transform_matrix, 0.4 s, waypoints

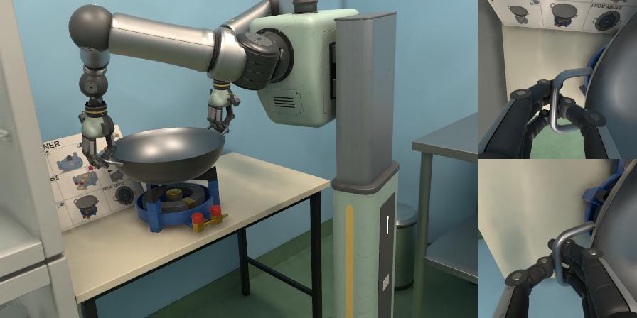R 463 -134 242, 11 -2 -99, 24 97 0, 0, tips 0 -4 143, 23 -3 143, 0 8 147, -23 1 146. L 571 314 246, 11 -1 -99, -24 -97 -2, 0, tips 0 0 143, 23 -2 146, 0 -11 147, -23 3 142. Base. Camera -542 1158 684, 56 -76 -32, -82 -57 -7
right matrix: -0.966 0.236 0.108 0.463 0.235 0.972 -0.024 -0.134 -0.111 0.002 -0.994 0.242; gripper: 0.000; thumb: 0.000 -0.004 0.143; index: 0.023 -0.003 0.143; middle: 0.000 0.008 0.147; ring: -0.023 0.001 0.146
left matrix: 0.965 -0.241 0.108 0.571 -0.241 -0.970 -0.006 0.314 0.106 -0.020 -0.994 0.246; gripper: 0.000; thumb: 0.000 0.000 0.143; index: 0.023 -0.002 0.146; middle: 0.000 -0.011 0.147; ring: -0.023 0.003 0.142
base: 0.000 0.000 0.000

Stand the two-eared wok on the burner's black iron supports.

right matrix: -0.965 0.244 0.101 0.463 0.241 0.970 -0.036 -0.134 -0.107 -0.011 -0.994 0.242; thumb: 0.000 0.016 0.130; index: 0.023 -0.007 0.140; middle: 0.000 -0.009 0.140; ring: -0.023 -0.008 0.142
left matrix: 0.962 -0.249 0.109 0.573 -0.249 -0.968 -0.017 0.310 0.110 -0.011 -0.994 0.242; thumb: 0.000 -0.018 0.130; index: 0.023 0.008 0.142; middle: 0.000 0.006 0.140; ring: -0.023 0.010 0.138
